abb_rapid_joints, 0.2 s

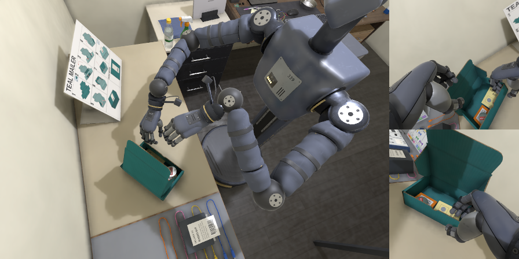R joints 52 37 -63 89 71 -44 11, 587 -68 940, -8 33 -94, 82 56 13, 26, tips 15 28 123, 21 67 125, 4 70 125, -12 71 122, -27 72 109. L joints 67 20 -61 117 23 -103 66, 545 22 1137, 29 -2 -96, -96 4 -29, 36, tips 15 -21 125, 21 -72 125, 4 -72 125, -12 -72 121, -27 -75 109. Torso joints 771. Base. Camera 669 267 1747, -28 -35 -90, -90 42 12
T_ROB_R: MoveAbsJ [51.7,36.6,-62.6,88.9,70.9,-44.4,10.6], vmax, fine, tool0;
T_ROB_R: g_MoveTo 25.7;
T_ROB_R: Set_thumb [15.4,27.8,123.3];
T_ROB_R: Set_index [20.8,67.3,124.8];
T_ROB_R: Set_middle [4.0,69.7,125.1];
T_ROB_R: Set_ring [-12.3,70.9,121.8];
T_ROB_R: Set_little [-27.3,72.2,109.3];
T_ROB_L: MoveAbsJ [66.9,20.3,-61.1,117.2,23.2,-102.5,65.7], vmax, fine, tool0;
T_ROB_L: g_MoveTo 35.7;
T_ROB_L: Set_thumb [15.4,-21.4,124.6];
T_ROB_L: Set_index [20.8,-72.0,125.2];
T_ROB_L: Set_middle [4.0,-72.3,125.3];
T_ROB_L: Set_ring [-12.4,-72.4,121.5];
T_ROB_L: Set_little [-27.4,-74.8,108.8];
Set_torso [770.5];
Set_base [0.0,0.0,0.0];

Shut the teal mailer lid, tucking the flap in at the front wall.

T_ROB_R: MoveAbsJ [50.2,36.1,-63.2,92.3,59.0,-41.7,18.2], vmax, fine, tool0;
T_ROB_R: g_MoveTo 26.0;
T_ROB_R: Set_thumb [15.4,23.8,124.3];
T_ROB_R: Set_index [20.9,70.3,124.8];
T_ROB_R: Set_middle [4.0,70.7,125.1];
T_ROB_R: Set_ring [-12.3,70.8,121.9];
T_ROB_R: Set_little [-27.2,72.0,109.3];
T_ROB_L: MoveAbsJ [67.2,19.9,-61.1,116.8,23.8,-103.3,65.5], vmax, fine, tool0;
T_ROB_L: g_MoveTo 35.6;
T_ROB_L: Set_thumb [15.3,-21.5,124.6];
T_ROB_L: Set_index [20.8,-72.0,126.0];
T_ROB_L: Set_ring [-12.4,-72.3,121.5];
T_ROB_L: Set_little [-27.5,-74.6,108.8];
Set_base [0.1,0.0,0.0];
